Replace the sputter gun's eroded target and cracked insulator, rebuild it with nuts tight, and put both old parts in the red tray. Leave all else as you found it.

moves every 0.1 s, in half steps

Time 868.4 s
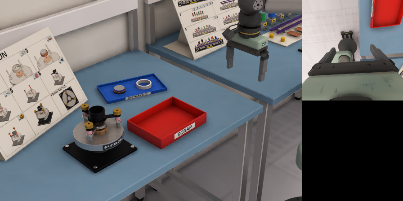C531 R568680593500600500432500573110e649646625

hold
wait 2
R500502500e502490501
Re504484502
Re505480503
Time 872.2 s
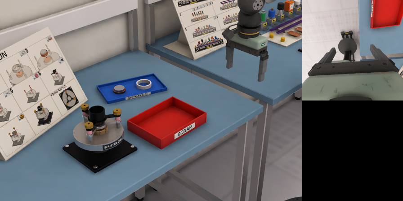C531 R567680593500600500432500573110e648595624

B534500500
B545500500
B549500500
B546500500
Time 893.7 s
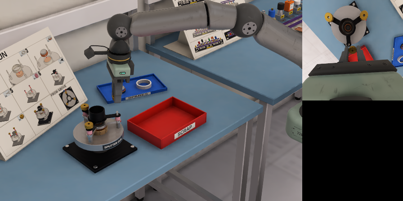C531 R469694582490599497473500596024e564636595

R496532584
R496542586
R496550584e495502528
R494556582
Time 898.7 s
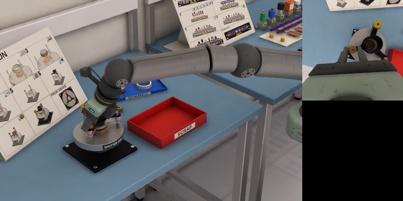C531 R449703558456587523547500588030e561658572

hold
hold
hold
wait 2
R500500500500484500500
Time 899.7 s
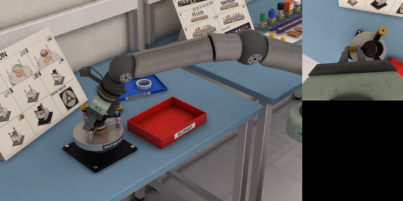C531 R449703558452587513525500597024e565647574

R500500498500462500500
R500500498500462500500
R500500498500464500510
R500500498500478500500
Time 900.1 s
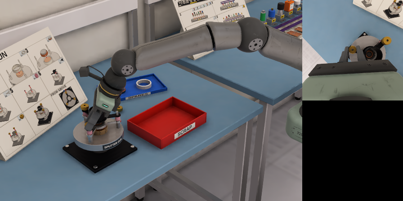C531 R448703558450587496492500600026e565641581

R500500500500496500500
R498498498500516500500
R496500496500530500500
R486502494500522500492
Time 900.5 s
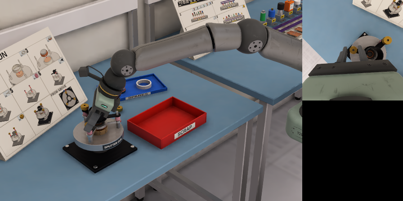C531 R448703557450587500501500600034e565643578

R476500501
R482500502
R498500508
R526498507
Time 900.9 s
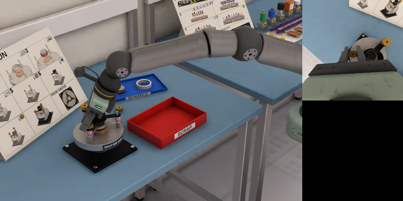C531 R445703558450587502504500600026e562647579

R546498503
R538498495
R510498490
R474500493
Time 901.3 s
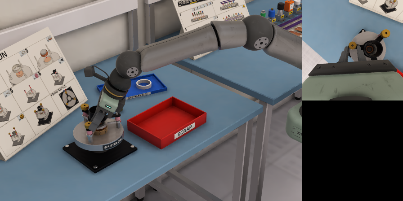C531 R452703558450586502505500600026e568639577

R452500497
R462502503
R490502508
R526500507
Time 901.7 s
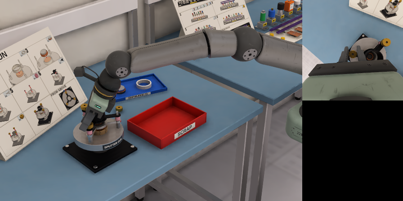C531 R445703558450587502504500600026e562648579

R548498503
R538498495
R508498492
R474502493
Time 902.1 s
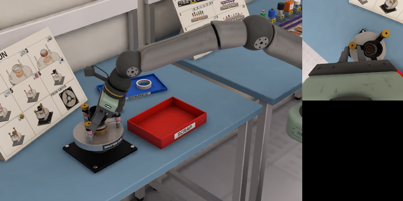C531 R451703558450586502504500600026e568639577

R452500497
R462502503
R490502508
R526498507
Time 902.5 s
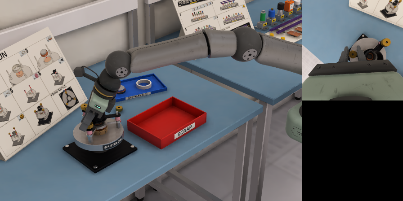C531 R445703558450587502504500600026e562648579

R548498503
R538498495
R510500492
R472502493
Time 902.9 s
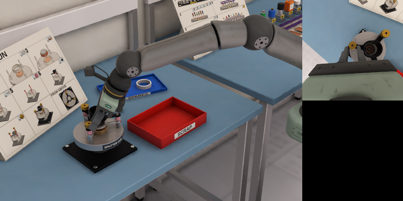C531 R452703558450586502504500600026e568639577

R452500497
R464502503
R492502508
R524498507
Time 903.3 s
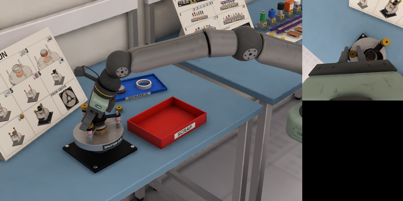C531 R445703558450587502504500600026e563647579

R546498503
R538498495
R510498490
R472500493
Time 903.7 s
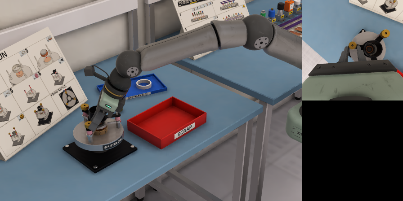C531 R452702558450586502504500600026e568639577

R452500497
R464502503
R492502508
R524500507
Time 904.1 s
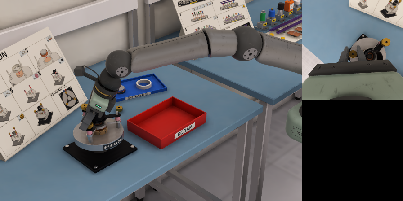C531 R445703558450587502504500600026e562647579

R546498503
R538498495
R510500490
R474502493
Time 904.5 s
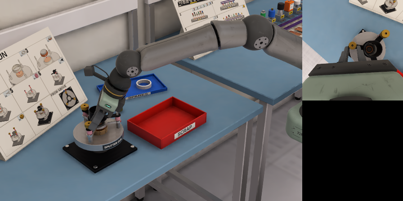C531 R451702558450586502504500600026e568639577

R452500497
R462500503
R492502508
R526500507
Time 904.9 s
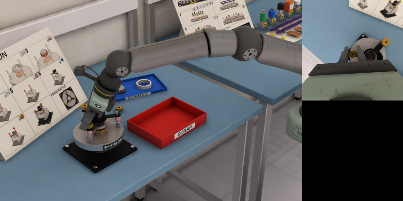C531 R445703558450587502504500600026e562647579

R546500503
R536498495
R514498490
hold
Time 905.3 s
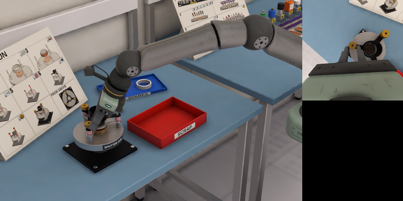C531 R452702558450586502504500600026e568639577

hold
R472500497
R450500497
R462502503
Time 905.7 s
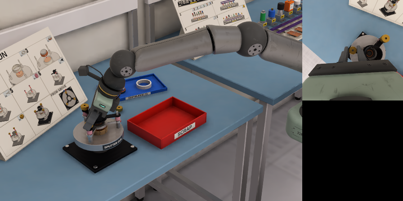C531 R446702558450587503505500600027e563646578

R492502508
R524498507
R546500503
R540498495
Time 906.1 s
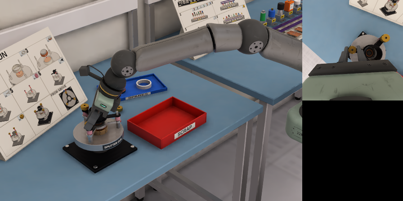C531 R450703558450586501504501600026e567640578

R510498490
R472500493
R452500497
R464502503
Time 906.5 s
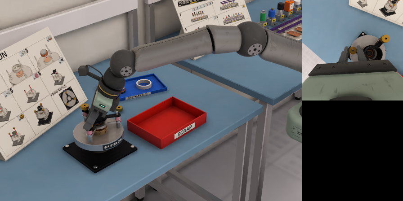C531 R446702558450587502505500600026e563646578

R492502508
R524500507
R546498503
R538498495e534460483
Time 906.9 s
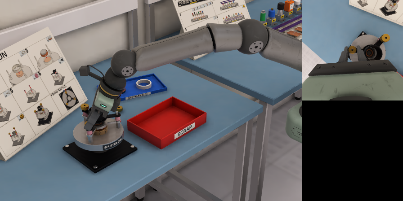C531 R448702558450586502504501600026e567640578

R510498490
R474500493
R452500497
R462502503
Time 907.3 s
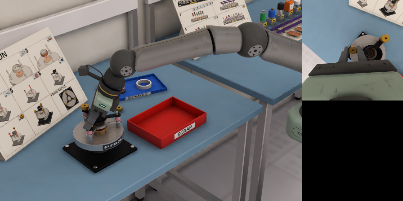C531 R446702558450587502505500600026e564647578

R492502508
R526498507
R546498503
R536498495
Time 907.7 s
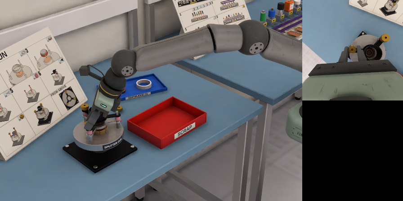C531 R449702558450587502504501600026e567641577

R510498492
R474500493
R452500497
R464502503
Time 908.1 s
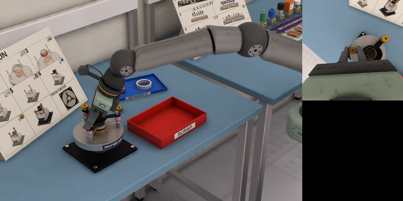C531 R448702558450587502505500600026e564646578

R492502508
R526498509
R546498503
R536498495
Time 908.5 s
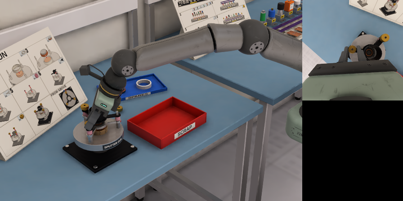C531 R450702558450586501504501600026e567640577

R508500490
R474502491
R454500497
R464502505
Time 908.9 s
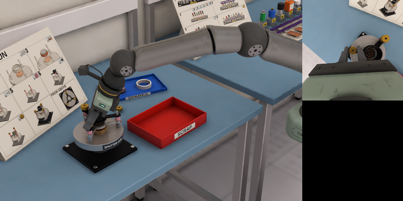C531 R448702558450587502505500600026e564647578

R492500510
R526498507
R546500501
R536498495
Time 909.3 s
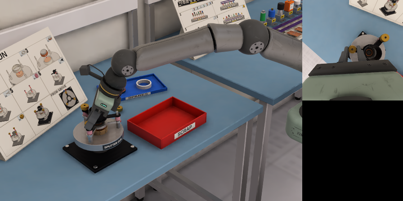C531 R450702558450586501504501600026e567640577

R508500490
R472502491
R452500497
R464502505
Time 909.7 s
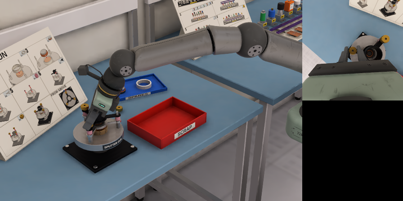C531 R446702558450587502505500600026e563647578

R494500510
R526498507
R546500501
R538500495
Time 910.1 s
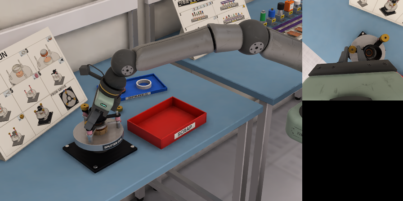C531 R449702558450587501504501600026e567641577

R510500490500504500500
R486502492500518498500
R476500497502530498500
R482500500500536500500
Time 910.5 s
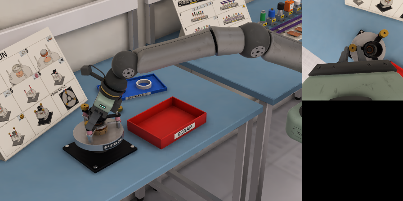C531 R450702558451587506514500599026e565646574

R494500504500536502500
R502500502500522502500
R500502502
hold
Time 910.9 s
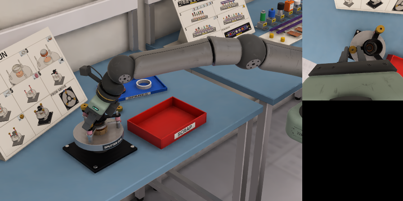C531 R448702558452586517533500594026e564651572

R500500500500500500474
hold
hold
hold
R500500500500498500500
